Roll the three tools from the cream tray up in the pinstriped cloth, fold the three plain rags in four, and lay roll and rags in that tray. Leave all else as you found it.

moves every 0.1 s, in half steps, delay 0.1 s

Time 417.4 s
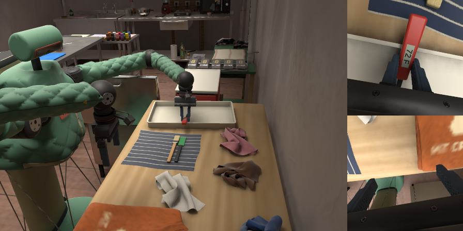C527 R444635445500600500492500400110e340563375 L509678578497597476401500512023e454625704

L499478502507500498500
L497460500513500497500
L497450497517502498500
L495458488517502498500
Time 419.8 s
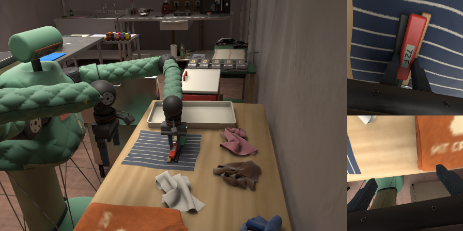C527 R444635445500600500492500400110e340563375 L495682518501600499402501518023e484619644

hold
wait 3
L499496502500500500510
L499496502500500500509
hold
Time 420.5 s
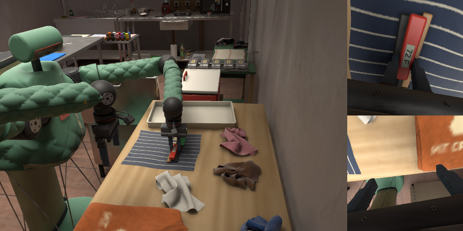C527 R444635445500600500492500400110e340563375 L495683518501600500402501518031e484619644

hold
hold
hold
hold
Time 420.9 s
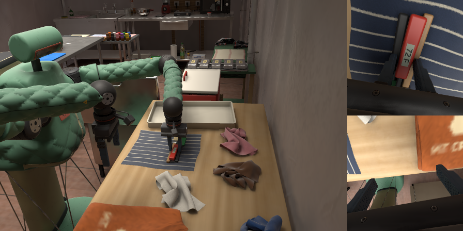C527 R444635445500600500492500400110e340563375 L495683518501600500402501518032e484619644

hold
hold
hold
R503498505500496500500 L497494503
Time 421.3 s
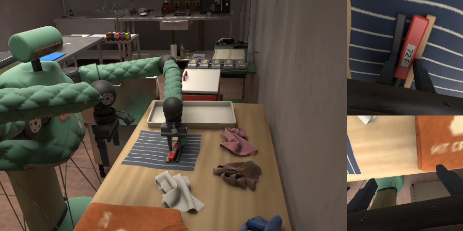C527 R444635445500600500492500400110e340563375 L495683518501600500402501518032e484619644

R511498509500492500492 L497488503
R524502515500484500500 L499478502
R536504522498476499484 L499472502
R545508530498470499500 L499468502
